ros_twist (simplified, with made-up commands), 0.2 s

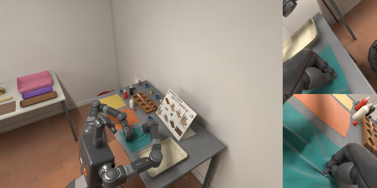R 544 142 12, 0 1 -100, 1 100 1, 0, tips 14 65 113, 21 45 122, 4 50 122, -12 48 122, -28 50 109. L 359 142 18, 0 -4 -100, 0 100 -4, 0, tips 14 -52 123, 23 -52 126, 3 -47 125, -12 -47 122, -28 -49 109. Base. Camera -30 -863 1281, 39 72 -58, 87 -49 -2

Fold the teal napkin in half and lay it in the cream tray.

right_twist: {linear: {x: 0.000, y: 0.000, z: 0.000}, angular: {x: 0.00, y: 0.00, z: 0.00}}
right_gripper: {position: 0.000}
right_thumb: {thumb_x: 0.000, thumb_y: 0.000, thumb_z: 0.000}
right_index: {index_x: 0.000, index_y: 0.000, index_z: 0.000}
right_middle: {middle_x: 0.000, middle_y: 0.000, middle_z: 0.000}
right_ring: {ring_x: 0.000, ring_y: 0.000, ring_z: 0.000}
right_little: {little_x: 0.000, little_y: 0.000, little_z: 0.000}
left_twist: {linear: {x: 0.001, y: 0.002, z: 0.005}, angular: {x: 0.00, y: 0.00, z: 0.00}}
left_gripper: {position: 0.000}
left_thumb: {thumb_x: -0.019, thumb_y: 0.189, thumb_z: 0.083}
left_index: {index_x: 0.013, index_y: -0.123, index_z: 0.039}
left_middle: {middle_x: -0.010, middle_y: -0.093, middle_z: 0.028}
left_ring: {ring_x: 0.000, ring_y: -0.057, ring_z: 0.005}
left_little: {little_x: -0.001, little_y: -0.059, little_z: 0.002}
cmd_vel: {linear: {x: 0.000, y: 0.000}, angular: {z: 0.00}}
